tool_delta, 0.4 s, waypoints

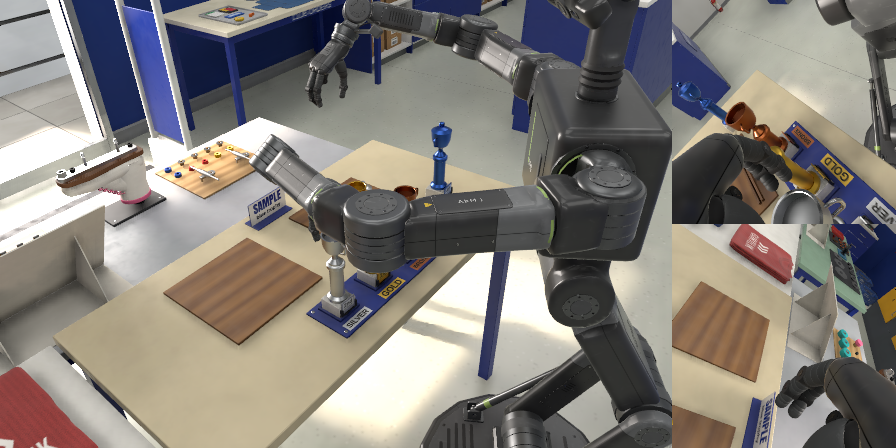R -49 578 1390, -1 100 0, -81 -1 -59, 60, tips 15 9 124, 23 85 126, 7 84 126, -10 40 66, -21 39 60. L -46 688 963, 0 100 1, -81 1 -58, 65, tips 15 -7 124, 24 -87 126, 6 -87 125, -10 -40 66, -21 -39 60. Base. Camera 926, -3 58 82, 100 6 0

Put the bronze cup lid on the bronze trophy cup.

R460492599494501500474t500513500i500487500m500487500r500500500l500500500 L545561452500500464501t500500500i500499500m500500500r500500499l501500499 B500500500
